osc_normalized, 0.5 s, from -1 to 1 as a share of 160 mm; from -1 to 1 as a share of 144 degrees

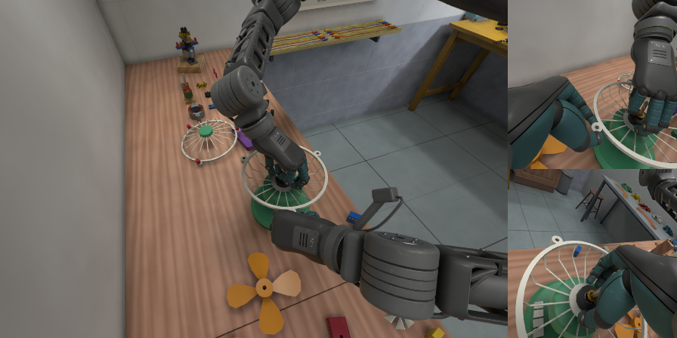R 393 -1 131, 0 -1 -100, -63 78 -1, 45, tips 15 17 124, 24 77 126, 6 77 126, -10 41 64. L 425 103 146, -29 -57 -77, -89 45 0, 4, tips 16 -32 124, 16 -59 126, 7 -44 63, -10 -43 56. Base. Camera 568 296 560, -21 -61 -76, -94 34 -1

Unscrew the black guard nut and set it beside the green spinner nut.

[-0.001, -0.003, 0.004, 0.000, 0.000, -0.381, 0.06, 0.000, 0.000, 0.000, 0.000, 0.000, 0.000, 0.000, 0.000, 0.000, 0.000, 0.000, 0.000, 0.000, 0.000, 0.000, 0.000, 0.000, 0.000, 1.00, -0.004, -0.001, 0.004, 0.000, 0.000, 0.000, 0.000, 0.000, 0.000, 0.000, 0.000, 0.000, 0.000, 0.000, 0.000]
